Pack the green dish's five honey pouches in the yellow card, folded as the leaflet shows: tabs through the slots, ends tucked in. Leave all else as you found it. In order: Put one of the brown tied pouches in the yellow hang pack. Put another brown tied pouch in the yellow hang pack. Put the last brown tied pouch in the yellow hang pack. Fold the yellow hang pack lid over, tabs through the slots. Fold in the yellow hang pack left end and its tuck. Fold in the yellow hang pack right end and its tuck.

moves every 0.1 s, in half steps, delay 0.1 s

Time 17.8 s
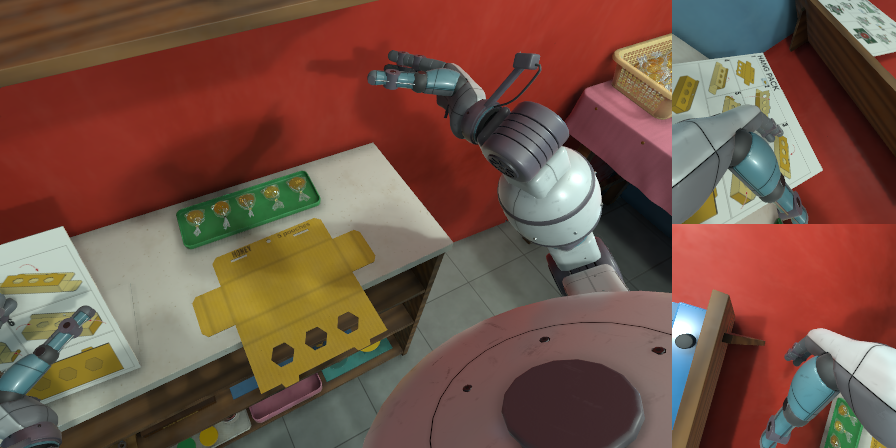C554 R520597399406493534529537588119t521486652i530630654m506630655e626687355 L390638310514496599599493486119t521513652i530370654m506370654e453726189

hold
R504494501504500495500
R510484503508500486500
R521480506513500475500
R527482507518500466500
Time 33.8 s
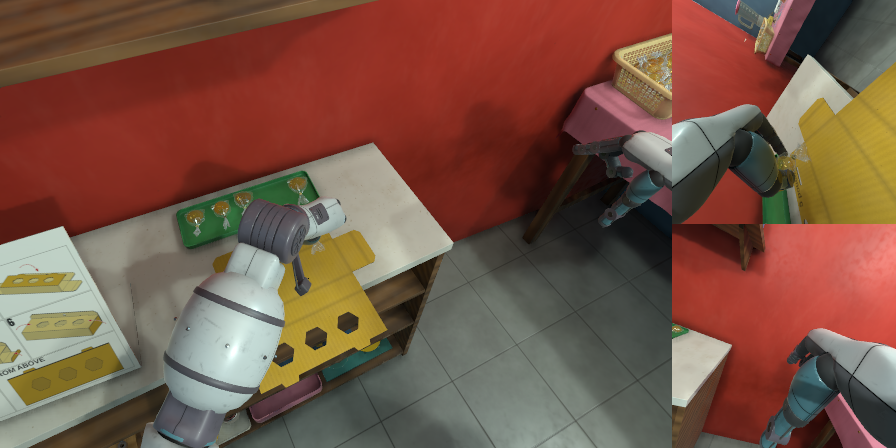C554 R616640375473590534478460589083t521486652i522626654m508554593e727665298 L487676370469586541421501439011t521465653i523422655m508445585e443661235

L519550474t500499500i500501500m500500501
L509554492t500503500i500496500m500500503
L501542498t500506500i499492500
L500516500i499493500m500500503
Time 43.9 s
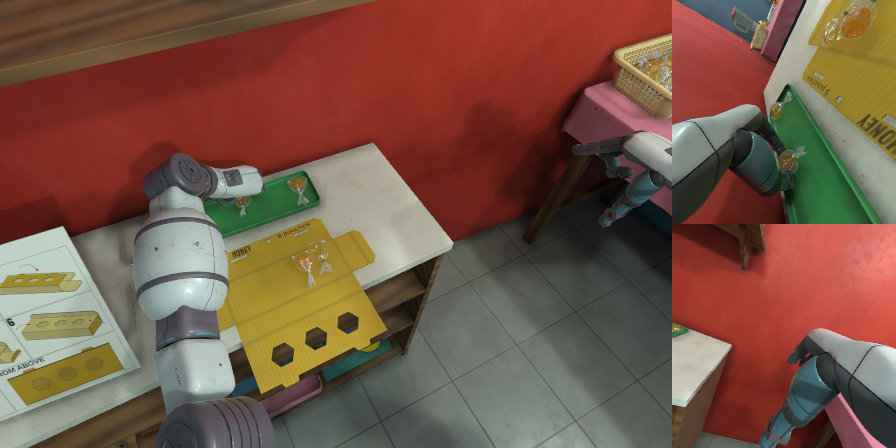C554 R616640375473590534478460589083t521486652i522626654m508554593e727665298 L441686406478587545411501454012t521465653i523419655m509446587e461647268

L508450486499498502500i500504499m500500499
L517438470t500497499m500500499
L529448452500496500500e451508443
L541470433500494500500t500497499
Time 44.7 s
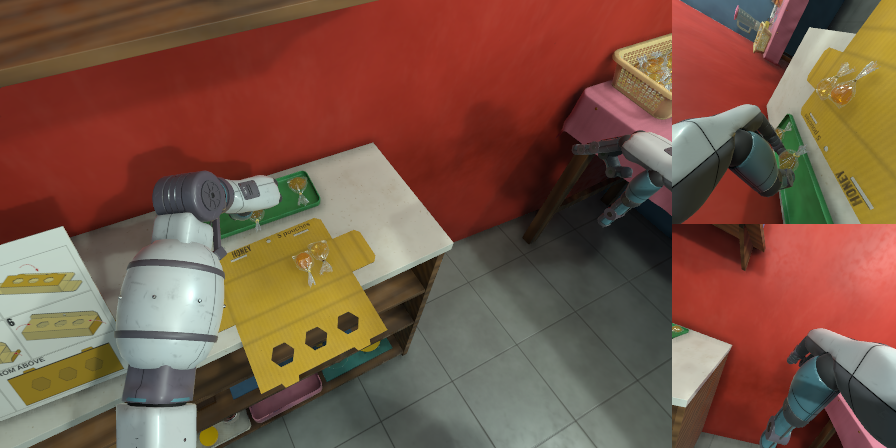C554 R616640375473590534478460589083t521486652i522626654m508554593e727665298 L455673385473586543415500447010t521464653i523421655m509446586e446653246

L566504397500492497500e462518408
L560508405498492499500
L553518417498492499500
L537528441
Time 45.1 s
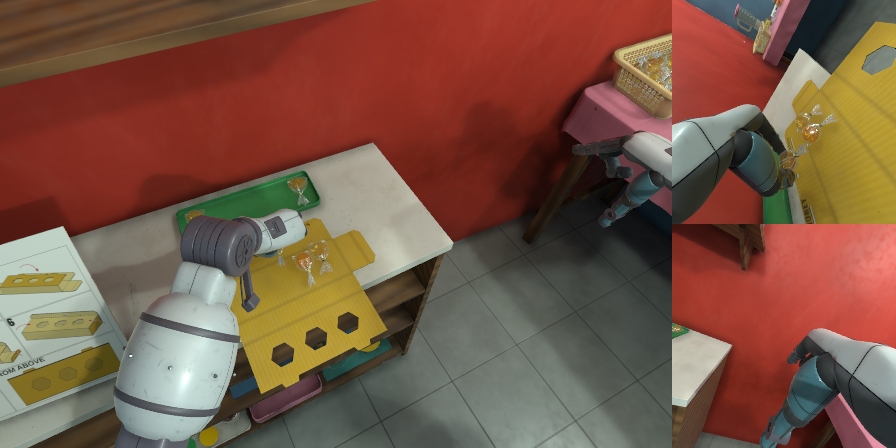C554 R616640375473590534478460589083t521486652i522626654m508554593e727665298 L469675362470586541420500440010t521464653i523421655m509446586e437659223

L522540464
L509548484497500498500t500499500i500501500m500500501
L504550495t500504500i500496500m500501504
L503534500t500507500i499493500m500500507
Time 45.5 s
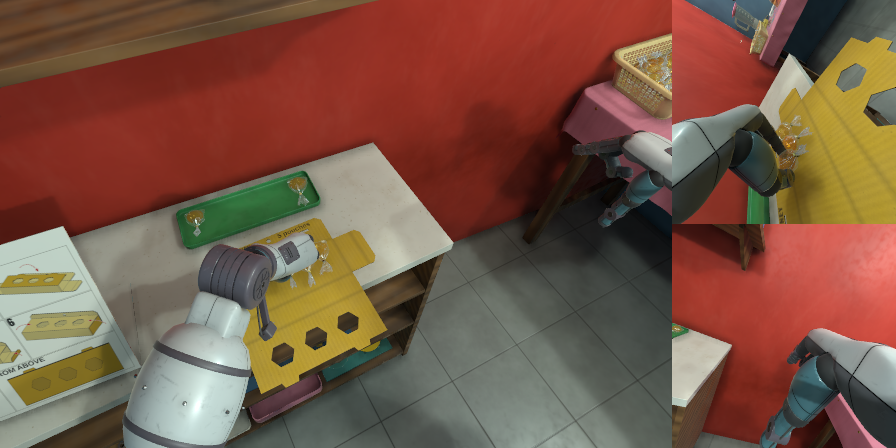C554 R616640375473590534478460589083t521486652i522626654m508554593e727665298 L472683358470587540420500440011t521464653i523420655m509446586e437662218

Lt500506500i499492500
L500504500500500500500t500504500i499493500
Lt500503500
Lt500501500i499496500
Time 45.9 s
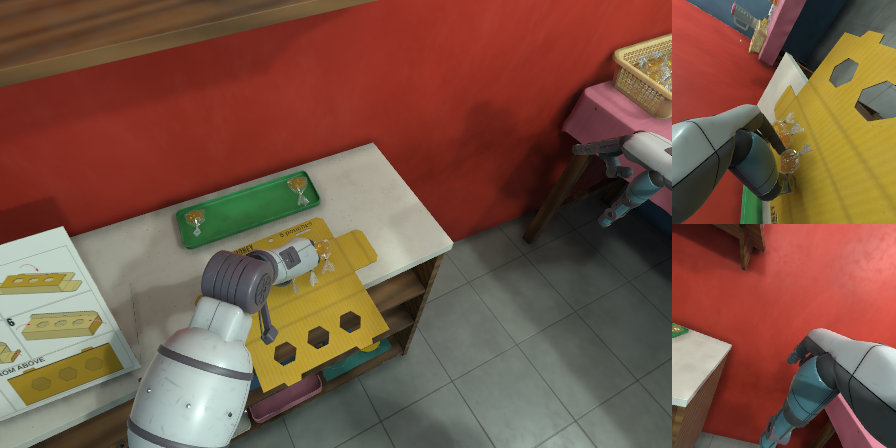C554 R616640375473590534478460589083t521486652i522626654m508554593e727665298 L472685357470587540420501440022t521472653i522413654m509446593e438664217

Lt500499500
Lt500497500i500500501
L500498503t500496500i500503500m500500497
L503476510500498500500m500501496
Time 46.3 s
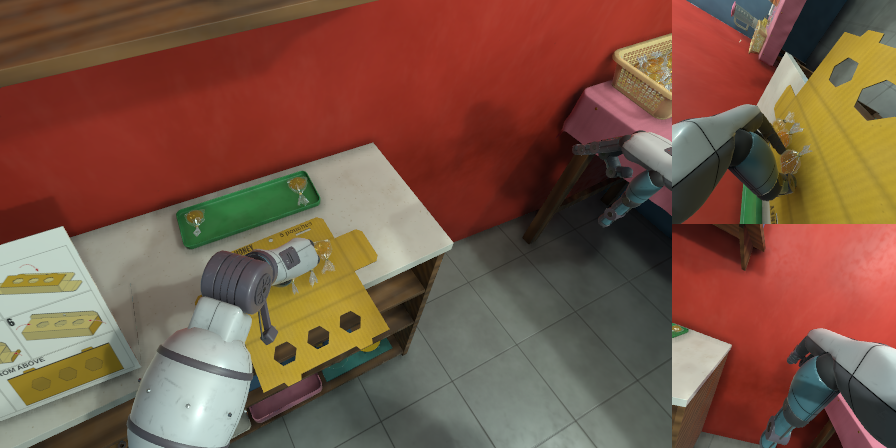C554 R616640375473590534478460589083t521486652i522626654m508554593e727665298 L472686357470587540420501440021t521471653i522412655m509446592e438664217

L503452520t500497500i500502500m500500497
L504444541500496500500t500499500i500499500
L506454562499494502500t500503500i500497500m500500502
L513470585499492502500t500506500i499495500e526478585
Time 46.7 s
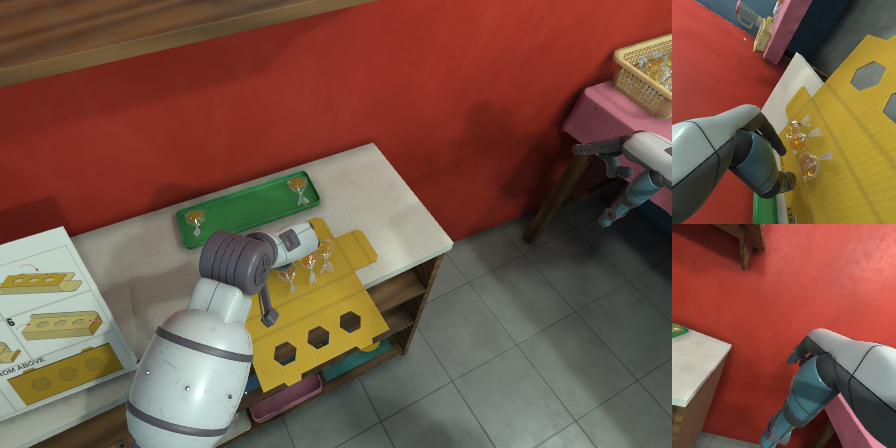C554 R616640375473590534478460589083t521486652i522626654m508554593e727665298 L472676365469587539422500438019t521469653i523414654m509446589e439661227

L514482604500492500500t500506500m499500503e536478595
L514488614502490501500m499500502
L516492618502488501500i500499500
L517492620502488501500
